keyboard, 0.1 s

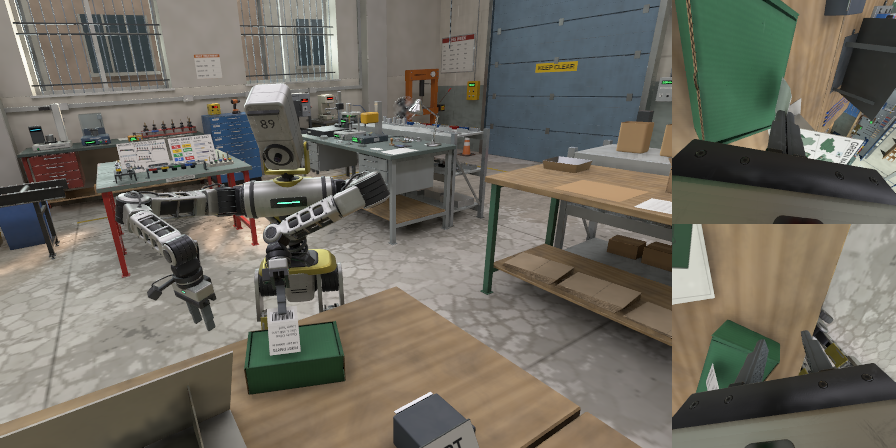R -369 563 868, 8 99 8, -78 1 62, 48. L -166 546 877, 9 70 -70, 10 -71 -70, 0. Base. Camera 1541, -2 34 94, 100 5 0

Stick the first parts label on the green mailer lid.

R> d18 f2 s10 i3 e2 l2 x17 L> a1 f8 w4
